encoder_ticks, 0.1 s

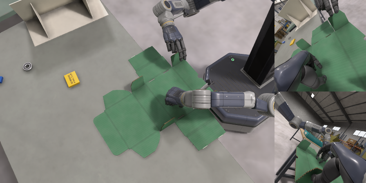R joints 53 45 -48 100 102 -73 -47, 474 -105 878, 22 63 -75, 24 71 67, 65, tips 15 6 124, 24 86 126, 7 86 125, -10 40 66, -21 39 60. L joints 17 79 -57 53 87 -82 -47, 609 51 817, 2 0 -100, -22 98 -1, 13, tips 16 -27 124, 15 -66 125, 7 -44 74, -10 -40 66, -21 -39 60. Torso joints 369. Base. Camera 978 465 1989, -20 -42 -88, -83 56 -8
2649,2559,1506,3186,3209,1215,1518,65,15,6,124,24,86,126,7,86,125,-10,40,66,-21,39,60,2244,2945,1399,2654,3041,1113,1510,13,16,-27,124,15,-66,125,7,-44,74,-10,-40,66,-21,-39,60,369,0,0,2048

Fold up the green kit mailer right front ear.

2601,2580,1463,3213,3140,1277,1588,62,15,9,124,24,86,126,7,87,125,-10,40,66,-21,39,60,2245,2924,1389,2657,3034,1124,1511,22,26,-25,125,13,-81,127,7,-44,74,-10,-40,66,-21,-39,60,368,0,0,2048
